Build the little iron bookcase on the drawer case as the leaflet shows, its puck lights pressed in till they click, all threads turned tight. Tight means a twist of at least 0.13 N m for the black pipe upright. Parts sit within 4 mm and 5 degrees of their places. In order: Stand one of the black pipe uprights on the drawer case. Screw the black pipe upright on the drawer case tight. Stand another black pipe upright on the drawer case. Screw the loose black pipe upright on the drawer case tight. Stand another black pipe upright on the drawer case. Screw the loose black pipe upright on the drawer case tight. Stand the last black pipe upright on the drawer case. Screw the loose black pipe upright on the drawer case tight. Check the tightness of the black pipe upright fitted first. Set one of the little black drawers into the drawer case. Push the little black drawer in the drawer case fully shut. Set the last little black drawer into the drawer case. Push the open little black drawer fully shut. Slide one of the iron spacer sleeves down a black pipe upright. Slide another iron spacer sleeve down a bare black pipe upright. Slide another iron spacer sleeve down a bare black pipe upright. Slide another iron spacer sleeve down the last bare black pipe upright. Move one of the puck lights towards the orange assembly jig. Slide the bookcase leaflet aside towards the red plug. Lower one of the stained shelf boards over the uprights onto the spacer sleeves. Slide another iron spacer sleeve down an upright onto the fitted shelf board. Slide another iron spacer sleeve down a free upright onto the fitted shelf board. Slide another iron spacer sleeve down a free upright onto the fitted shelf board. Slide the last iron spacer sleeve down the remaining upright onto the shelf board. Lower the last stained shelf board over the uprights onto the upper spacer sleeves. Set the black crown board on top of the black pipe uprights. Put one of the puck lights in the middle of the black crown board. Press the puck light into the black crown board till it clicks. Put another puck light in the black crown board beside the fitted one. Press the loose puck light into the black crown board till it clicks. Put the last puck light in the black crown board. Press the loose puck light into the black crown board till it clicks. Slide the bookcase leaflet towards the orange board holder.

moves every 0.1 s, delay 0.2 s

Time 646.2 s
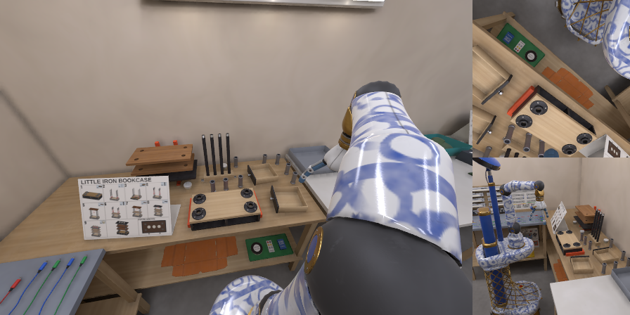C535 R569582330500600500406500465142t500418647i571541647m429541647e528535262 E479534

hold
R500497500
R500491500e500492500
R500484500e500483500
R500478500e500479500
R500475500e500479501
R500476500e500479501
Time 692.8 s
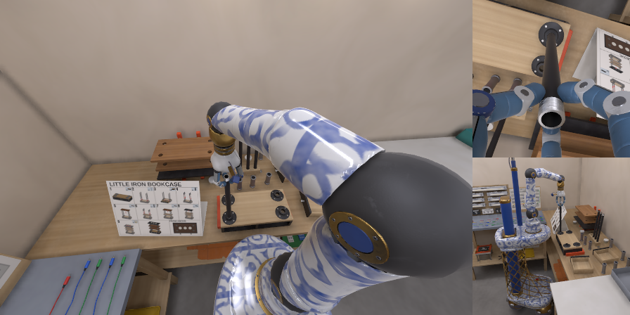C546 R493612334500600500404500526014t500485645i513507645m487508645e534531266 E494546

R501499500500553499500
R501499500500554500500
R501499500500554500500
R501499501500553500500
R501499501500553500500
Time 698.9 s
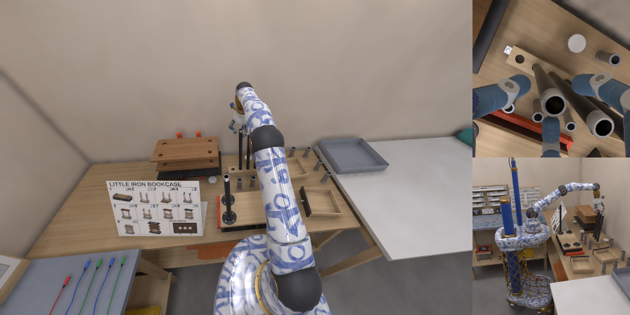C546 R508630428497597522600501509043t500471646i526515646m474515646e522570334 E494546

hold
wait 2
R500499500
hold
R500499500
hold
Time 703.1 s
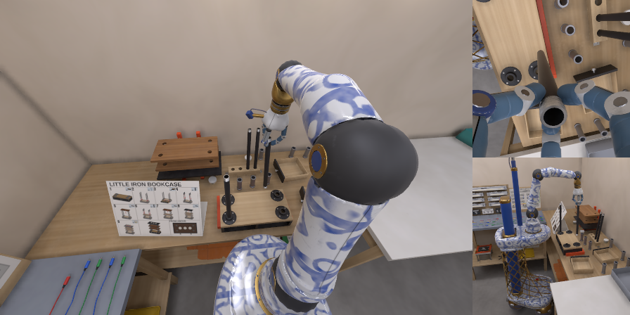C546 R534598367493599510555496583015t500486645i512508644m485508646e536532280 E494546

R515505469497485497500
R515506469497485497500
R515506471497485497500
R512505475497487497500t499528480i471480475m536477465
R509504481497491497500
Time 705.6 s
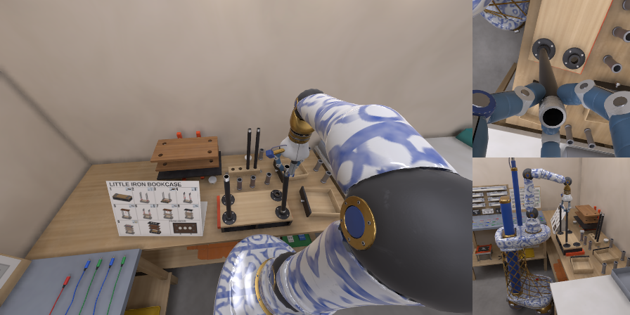C546 R547608341500600500514500599014t500485645i512508644m485508646e537531262 E494546

R501502501t499529480
R501502500t499529480
R500502499t499529480
R500502499t499529480
R500503500t499529480
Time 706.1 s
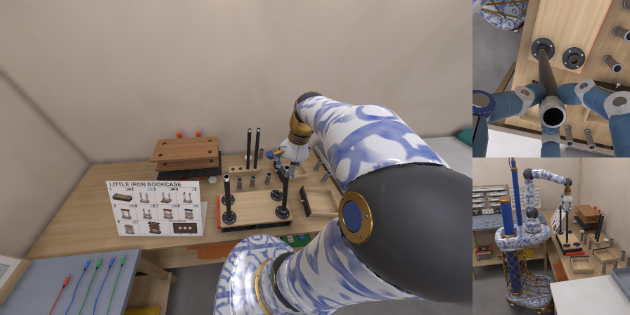C546 R547610342500600500514500599014t500485645i512508644m485508646e537531263 E494546

R500503500t499529480i473480478
R500503500t499529480
R500502500t499529479
R500502500t499529479
Rt498529480
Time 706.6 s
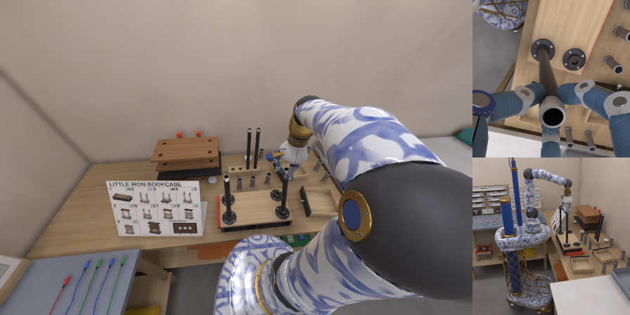C546 R547612342500600500514500599014t500486645i512507644m485508645e537531263 E494546

Rt498528480m537477462
Rt498528480
Rt498528480
Rt498529480i473481479
R502498500t498529480
R506495499t498529480
R512494498t498529480
R516494498t498529480
R518495498t498529480m537477462
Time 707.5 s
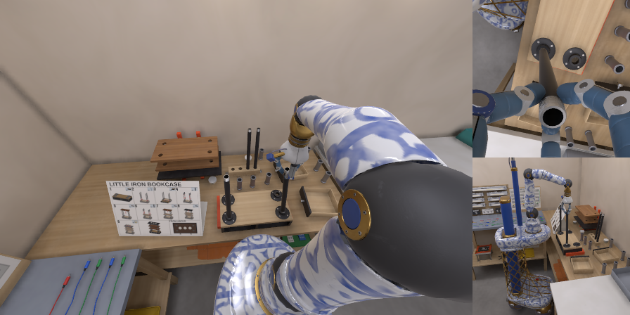C546 R549612341500600500514500599014t500485644i512507644m486508645e537531263 E494546

R519497498t498529480
R517498498t498529480
R514499498t498529480
R509499499500499498500t498529480i473482480
R505499500t498529480
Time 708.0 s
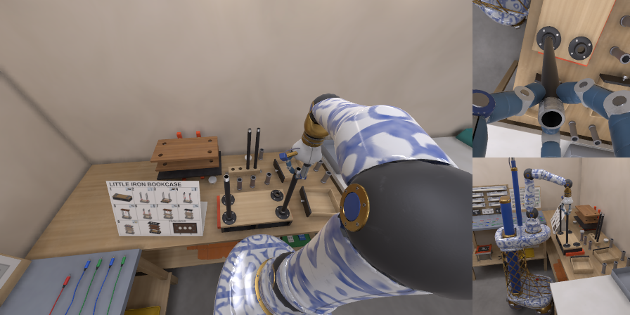C546 R558610341499600500514500599014t500485644i513507644m486508645e537531264 E494546

R502499500t498529480
R501500500t498529480
R500502500t498529480i473483480
R500503499t498529480
R501503499t498529480
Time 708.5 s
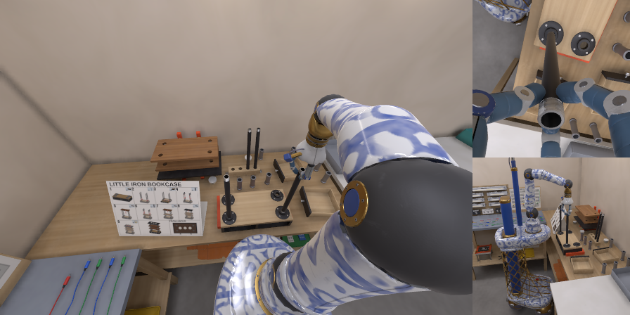C546 R560611340500600501513500599014t500485644i513506644m486508645e538531264 E494546

R501504500500504499500t498529480i472483480
R501504500499522499500t498529480
R501504500499541500500t498529480i472484480m536477462
R500504500500550500500t498529480
R500504499500551499500t498529480
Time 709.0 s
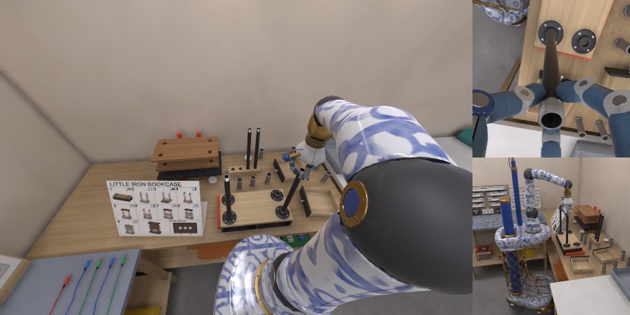C546 R560612341500600501526499596014t500485644i514506644m487508645e538531265 E494546

R501504499500551499500t498529480
R501504500500552500500t499529480i471485480
R500504500499552500500t499529480
R501504500499552500500t499529481
R501504499499552500500t499529481
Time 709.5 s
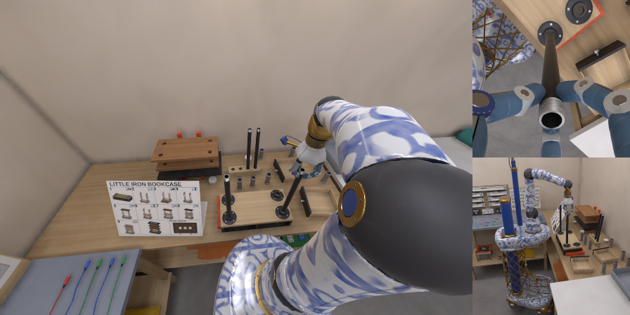C546 R561612341500600501594499535014t500485644i514506644m487508645e537531264 E494546

R500504499499552500500t499529481
R500504499499551500500t499529481
R500504499500552500500t499529481i471485481
R500504499500552500500t499529481
R500504499499552500500t499529480
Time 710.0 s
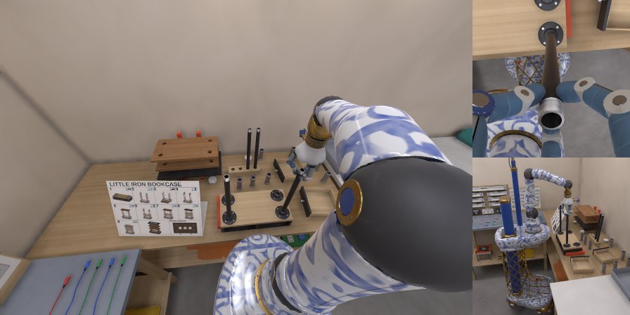C546 R560612341500600501582500443014t500485644i514506644m487507645e537531265 E494546

R501504500499551501500t499529480
R500504499499548501500t499529480i471486480
R500504499499530501500t499529480i471486481
R500504499499511500500t499529480
Rt499529480
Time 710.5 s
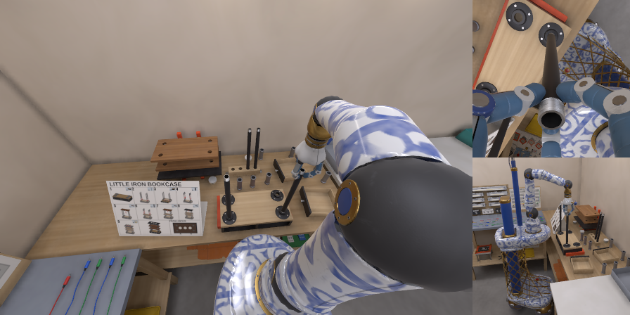C546 R561612341501600501501501400014t500485644i514506644m487507645e536531265 E494546

Rt499529480
R500504499500500502500t499523486i478489487m530480473
R500502499t500508496i492496496m512492493
R500500499t500499500i500500501m500500501
Rt500499500i501501500m499501500
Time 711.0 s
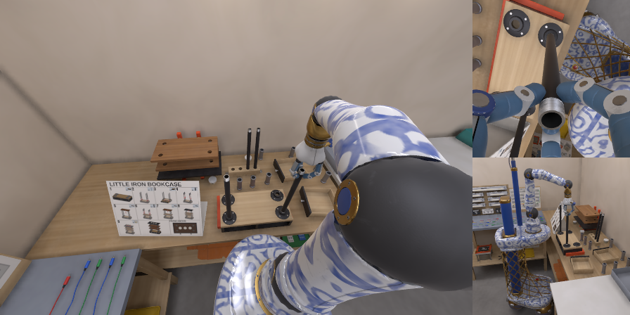C546 R560612341501600501492501400014t500485644i514506644m487507645e536531265 E494546

Rt500499500i501501500
Rt500499499i501501499m499501499
R500500500500497500500t500495500i504503500m496503500
R500500500500479500500t500493501i506505501m494504501
R500500500500459500500t500493502i505504502
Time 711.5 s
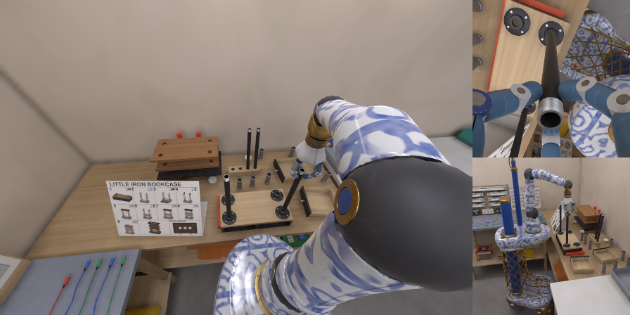C546 R560612340500600501492501400020t500482645i516507645m484509645e536531265 E494546

R500500500500449500500t500496501i503503502
R500500500500448500500
R500500500500448500500i501501500
R500500500500448500500
R500500500500449500500
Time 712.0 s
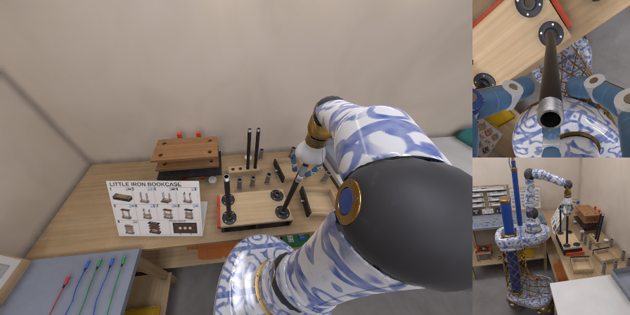C546 R560612340500600501559500419034t500474646i522512647m479512646e537531265 E494546

R500500500500449500500
R500500500500448500500
R500500500500448500500
R501500500500448500500
R500500500500449500500
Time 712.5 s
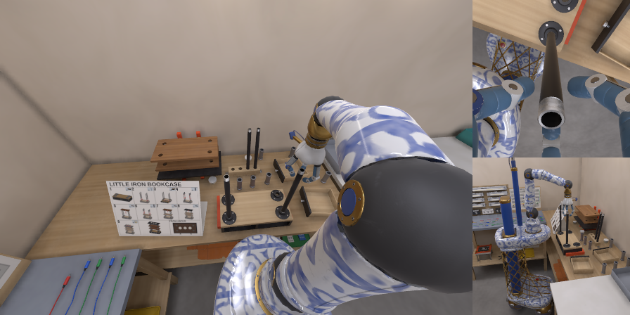C546 R560612340500600501600500503035t500474646i522513646m479513646e537531264 E494546

R500499500500448500500
R500499500500448500500
R500500500500449500500
R500500500500448500500
R500500500500448500500
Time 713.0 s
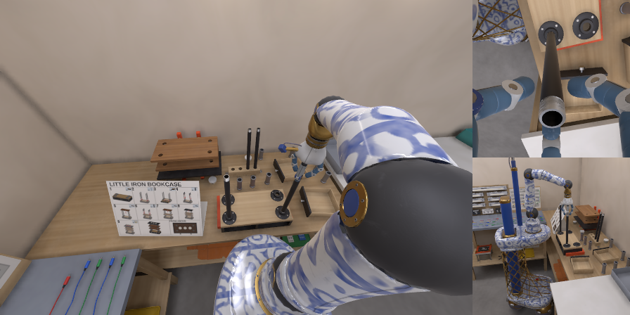C546 R560612340500600501553499585035t500474646i522513646m479513646e538531264 E494546

R500500500500448500500
R500500500500448499500
R500500500500449499500
R500500500500449500500
R500500500500448500500
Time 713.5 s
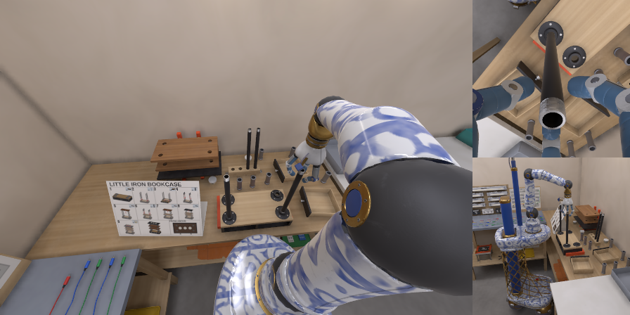C546 R560612340500600501458499591035t500474646i522513646m479513646e538531264 E494546

R500500500500448500500
R500500500500448500500
R500500500500449500500
R500500500500448499500
R500499500500448499500
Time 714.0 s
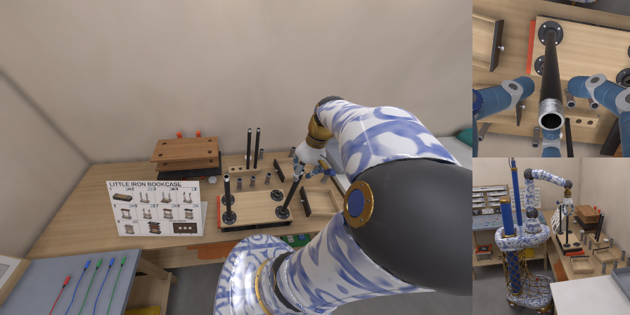C546 R560612340499600500401499517035t500474646i522513646m479513646e539531264 E494546

R500499500500448500500
R500500500500449500500
R500500500500452500500
R500500500500469500500
hold
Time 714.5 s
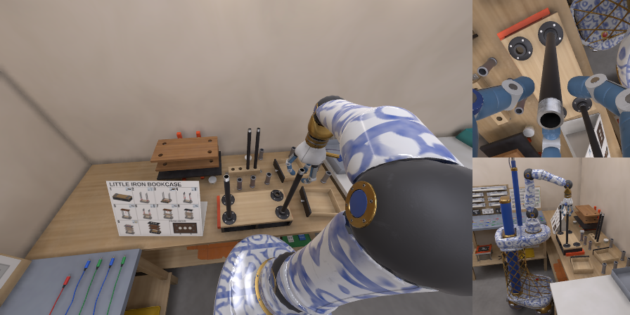C546 R560612340500600500431500428035t500474646i522513646m479513646e539531264 E494546

hold
hold
R500499501t500504500i496498500m504498500
R501498501t500510500i491495500m509495500
Rt500511500i491495500
Rt500507498i490494496m510494496
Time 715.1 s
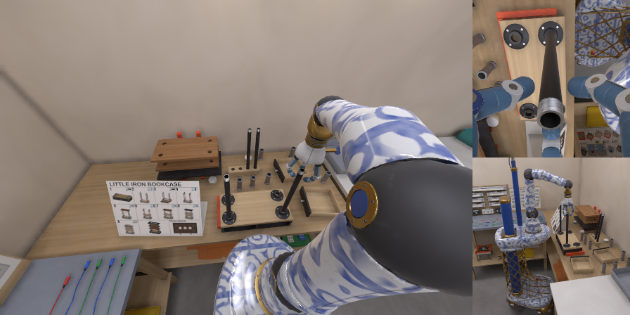C546 R560612340500600500453500412033t500475646i522512646m479512646e539531264 E494546

Rt500516491i478487486m522487485
Rt500519488i476486482m526485481
Ri476487482m526485481
Rt500519489i475487482m526485481
hold
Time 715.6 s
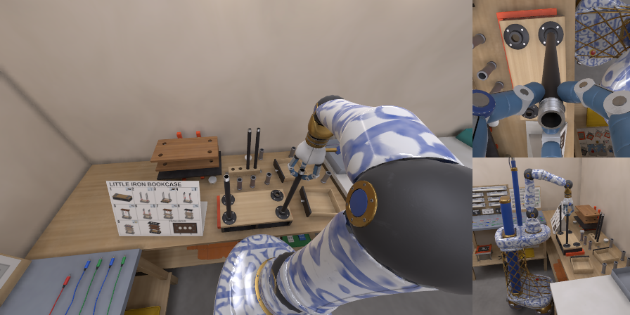C546 R561612340500600500453500412015t500485645i513507645m486508645e539531264 E494546

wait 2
R500498500500504500500
R500498500500522500500
R500499500500541500500
R500499500500550500500t500520488i473486480m528484478
R500498500500551500500t500523485i470484476m531482474
R500498500500551500500t500526483i467482472m534480470
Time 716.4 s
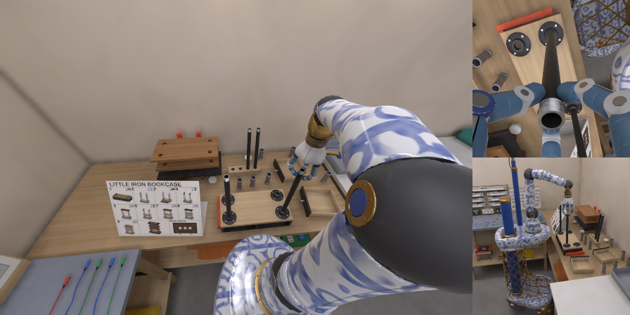C546 R561612340500600500427500431015t500485645i513507645m486508645e539531264 E494546

R500498500500552500500t500527481i466482469m535479468
R500498500500552500500i466482470
R501498501500552500500
R501498501500552500500
R500498501500552500500
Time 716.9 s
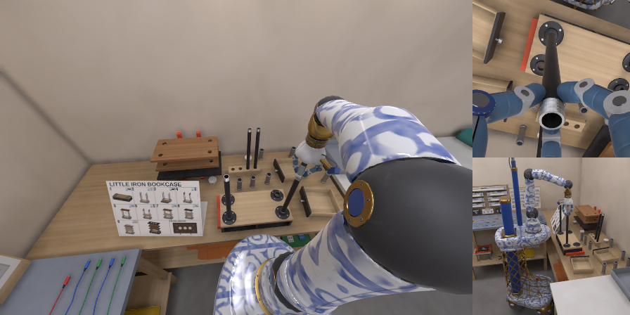C546 R560612340500600500402500521014t500486644i513507645m487508645e539531264 E494546

R501498500500552500500
R501498500500552500500
R501498501500552500500
R501498501500552500500
R501498501500552500500
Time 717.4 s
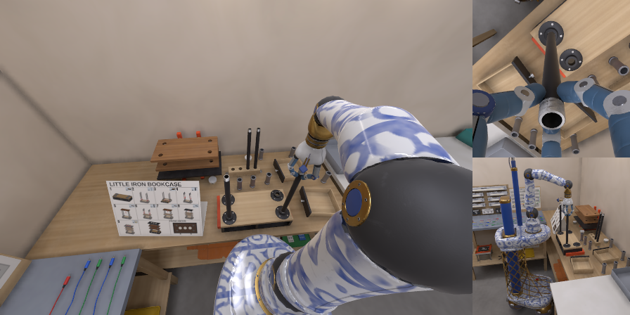C546 R561612340500600501463499593014t500486644i513507645m487508645e538531264 E494546

R501498500500551500500
R501498500500551500500
R501498500500552500500
R501498500499552500500
R501498500499552500500
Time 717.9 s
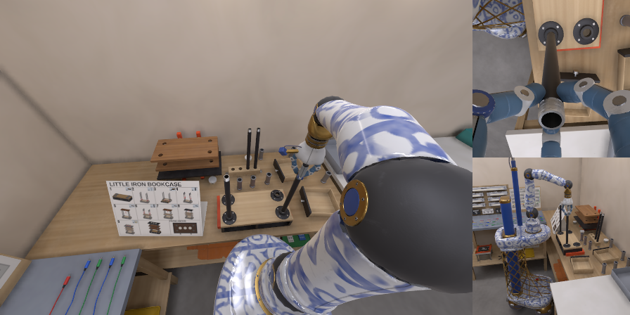C546 R560612340500600501557500582014t500485644i513507645m487508645e538531264 E494546

R501498500500552500500
R501498500501552500500t500526482i465483470
R501498500500552500500
R501498500500552500500
R501498500500552500500
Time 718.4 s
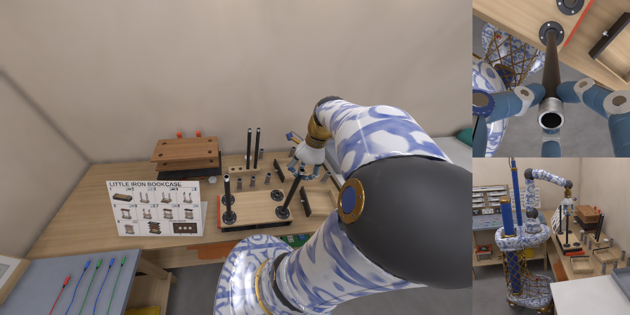C546 R560612341500600501600500498014t500485644i513507645m486508645e537531265 E494546

R501498499500552500500
R501498500500551500500
R501498500500552500500
R501498500500552500500
R500498500500548500500
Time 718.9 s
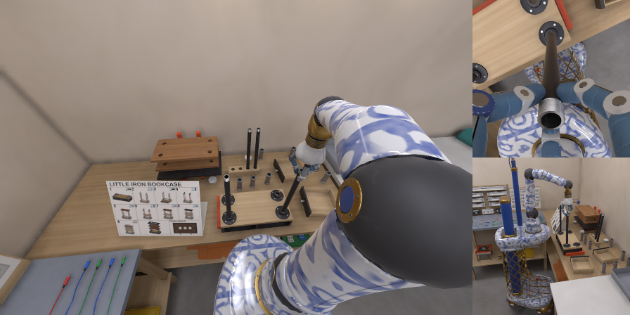C546 R561612341500600500555500416014t500485644i513507645m486508645e537531265 E494546

R500498500500530500500
R500498500500510500500
Rt500524484i467484473m533480471
R500498500500500500500t500519489i473488481m527484479
Rt500518490i474489482m526484481
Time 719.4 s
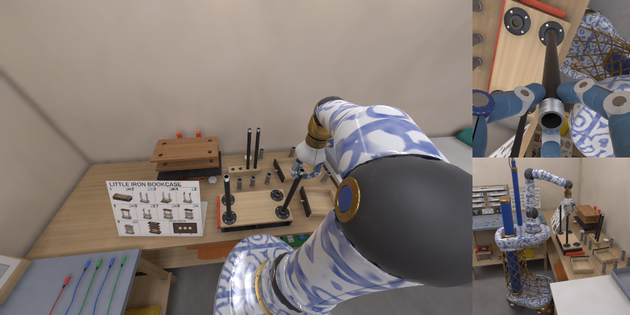C546 R561612341500600500491500400014t500486644i513507645m486508645e537531265 E494546

Rt500514493i480491488m520488487
Rt500505498i493497497m508495497
Rt500500499i501500500m501500500
Rt500499500m500500499
Rt500499499i501500499m499501499
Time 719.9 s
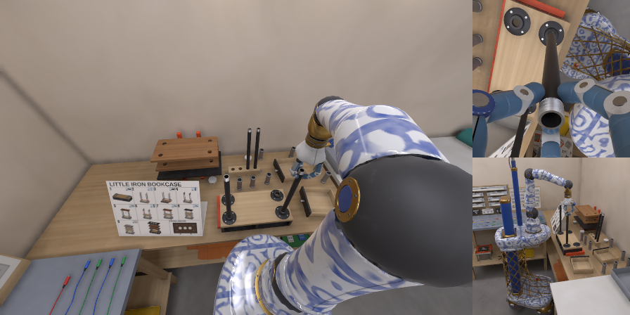C546 R560612341500600500491500400016t500484645i514508645m485508646e537531265 E494546

Rt500498499i501501499m499501499
R501500500500497500500t500495500i504503500m496503500
R500500500500479500500t500493501i506504501m494503500
R500500500500459500500t500495502m495503501
R500500499500450500500t500497502
R500499499500448500500t500498501i502501501
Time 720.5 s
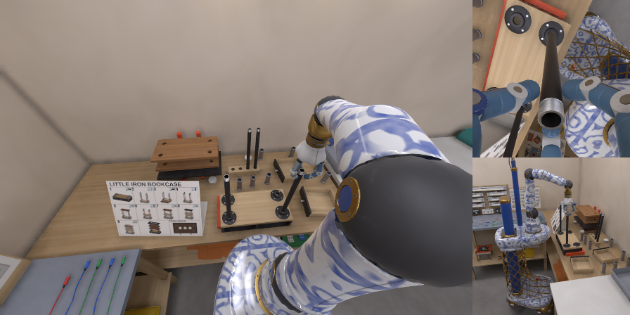C546 R561612341500600500505500400027t500479645i519511645m481511646e537531265 E494546

R500499500500448500500
R500500500500449500500
R500500500500448500500
R500500500500448500500
R501500500500448501500
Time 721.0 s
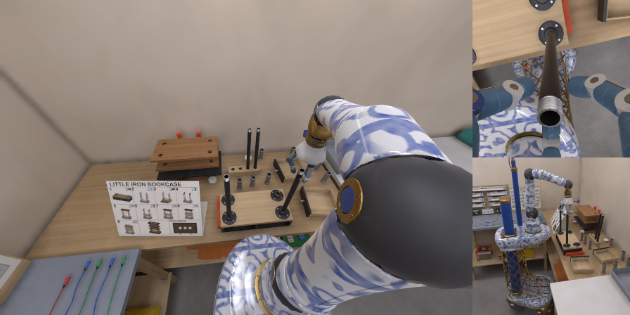C546 R561612340500600500585500447035t500475646i522513647m478513646e537531265 E494546

R501500500500448501500
R500500500500448500500
R500499500500448500500
R500499500500449500500
R500500501500449500500
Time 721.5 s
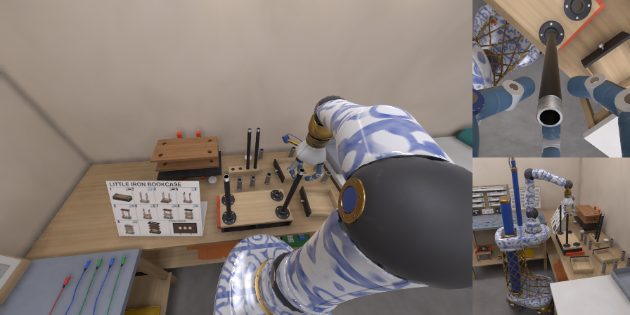C546 R561612340500600500591500541035t500475646i522513647m478513646e538531265 E494546

R500500500500448500500
R500500500500448500500
R500500500500448500500
R500500500500448500500
R500500500500449500500
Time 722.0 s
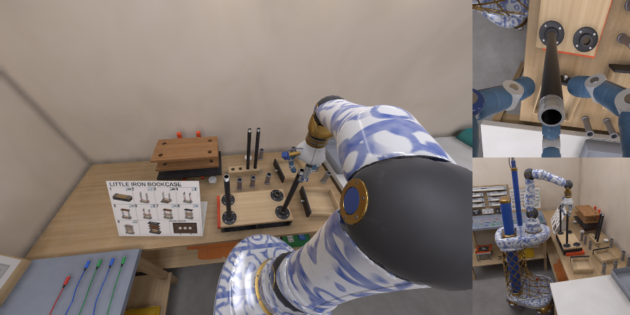C546 R561612340500600500517500599035t500475646i522513647m478513646e538531265 E494546

R500500500500448500500
R500499500500448500500
R500499500500448500500
R500500500500448500500
R500500500500448500500
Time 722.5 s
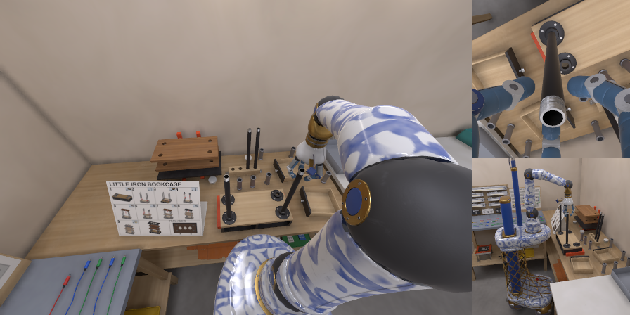C546 R561612340500600500427500569035t500475646i522513647m478513646e538531264 E494546

R500500500500449500500
R500500500500449500500
R500500500500449500500
R500499500500448500500
R500499500500448500500
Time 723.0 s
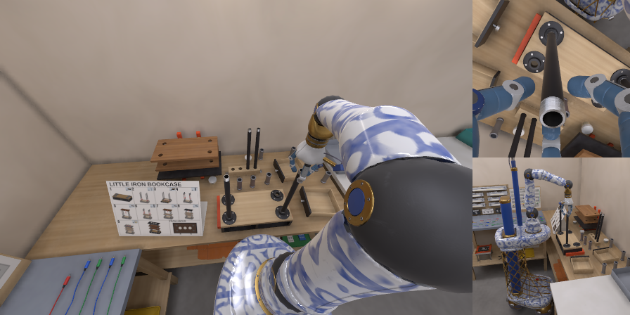C546 R561612341500600500402500478035t500475646i522513647m478513646e539531264 E494546

R500500500500452500500
R500500500500471500500
R500500500501490500500
hold
R500500500500500500500
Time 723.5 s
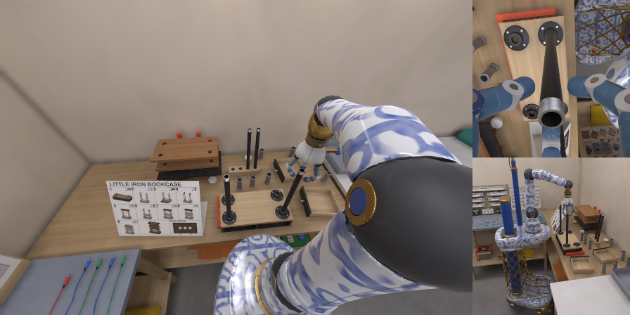C546 R561612340500600500451500413035t500475646i522513647m478513646e539531265 E494546

Rt500502500i497499500m502499500
R500500500499500500500t500508500i493496500m507496500
Rt500505500i497498500m503498500
Rt500509497i488493495m512493495
Rt500501500i498499500m502499500
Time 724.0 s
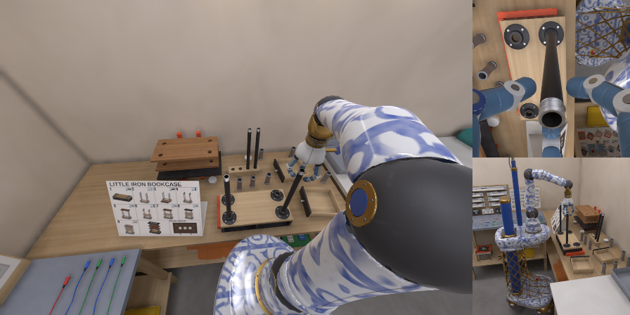C546 R561612340500600500453500412030t500477646i520511647m480512647e539531265 E494546

Rt500503501i497498501m500500501
Rt500506498i491495496m509495496
R500500500t500519489i476486483m525486483
Rt500525483i469482473m532481474
Rt500523485i470484476m530483476
Rt500523485i470484476m530483476
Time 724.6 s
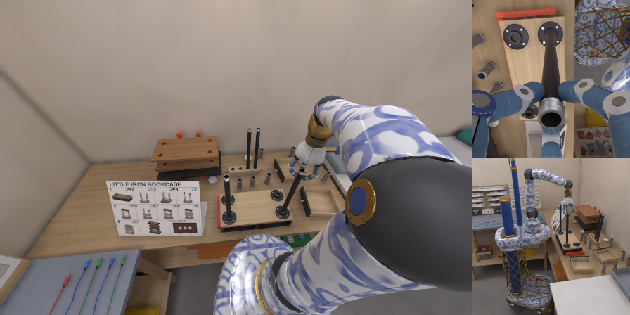C546 R561612340500600500453500412016t500485645i513507646m485508645e539531265 E494546

R500498500500501500500
R500498500500504500500
R500499500500521500500i470484475m531482475
R500499499500541500500
R500498500500550499500t500524484i468483473m532481473
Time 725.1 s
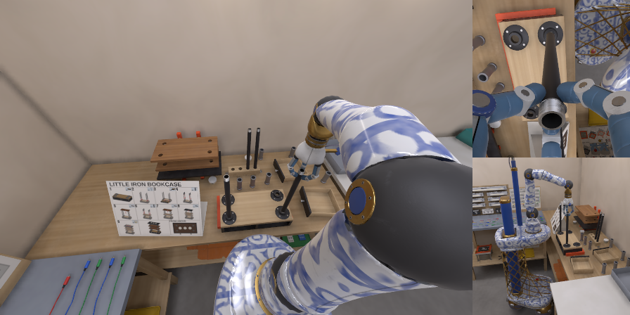C546 R561612340500600500447500415014t500486645i513507645m486508645e539531265 E494546

R500498500500551499500t500527482i466481469m535480469
R500499500500552500500
R500499500500552500500
R500498500500552500500
R500498500500553499500
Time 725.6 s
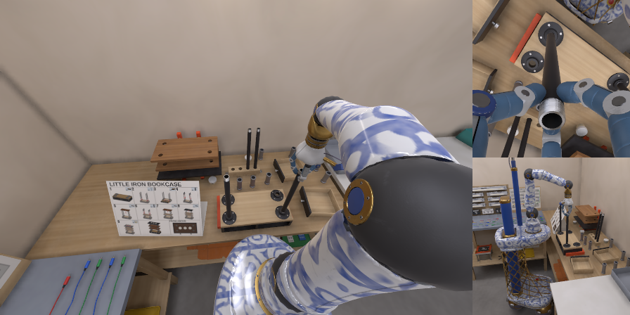C546 R561612340500600500400500492014t500486645i513507645m486508645e539531265 E494546

R500499500499552499500
R500499500500552500500
R500498501500552500500
R500498500500552500500
R501499501500551500500
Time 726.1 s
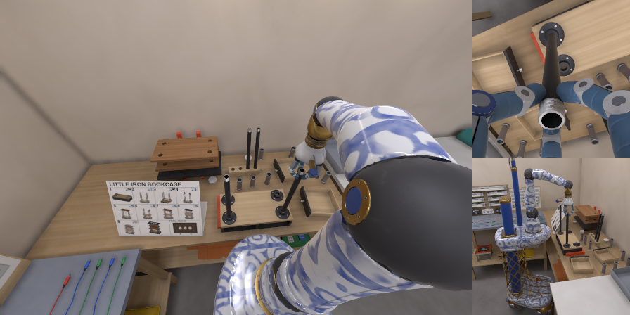C546 R560612340500600500439500579014t500486645i513507645m487508645e538531265 E494546

R501498500500552499500
R501498500500552499500i465483469
R501499500500551500500
R501499500500551500500
R501498500499552499500
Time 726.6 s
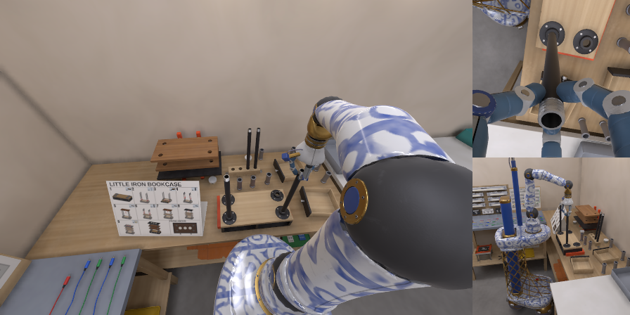C546 R560612340500600500531500595014t500486645i513507645m487508645e538531265 E494546

R501498500500552499500
R501499500500552500500
R501499499500552500500
R501498500500552499500
R501498499500551499500
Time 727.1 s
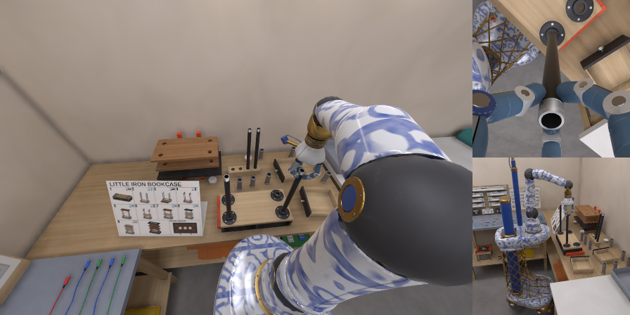C546 R560612341500600500596501527014t500486645i513507645m486508645e538531265 E494546

R501499499500552500500
R501499499500552500500
R501498499500552499500
R501498499499551499500
R501499499499552500500
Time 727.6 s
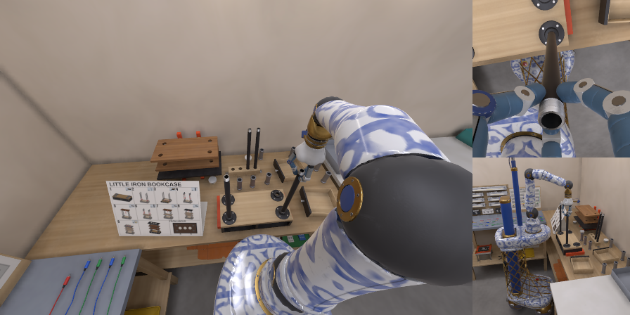C546 R560612341500600500576500436014t500486645i513507645m486508645e537531265 E494546

R500499499500552500500
R500498499500548499500
R500498499500530500500
hold
R500498499500501500500
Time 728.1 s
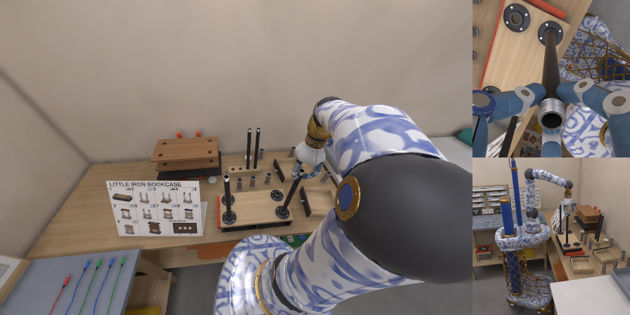C546 R561612340500600499495499400014t500486645i513507645m486508645e537531265 E494546

hold
Rt500521487i471487479m527483479
Rt500507496i489495494m510494494
Rt500499500i501500500m500501500
Rt500499500m500501500
R500499500t500499500i501501500m499501500
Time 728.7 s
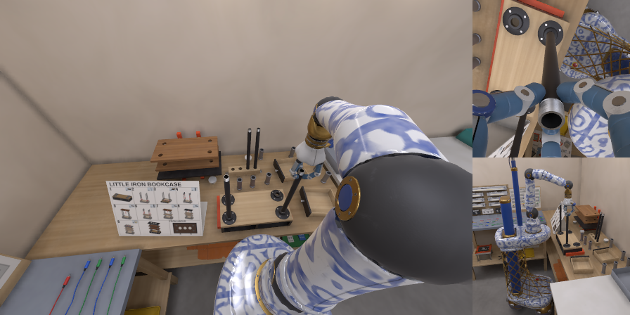C546 R560612340500600500492500400015t500485645i513507645m486508645e537531265 E494546

R500500500500501500500t500499500i501501500m499501500
R500500500500497500500t500495500i505503500m496503500
R500499500500478500500t500493500i506504500m495503500
R500499500500459500500t500494501i505504501m496502501
R500500500500450500500m497501501
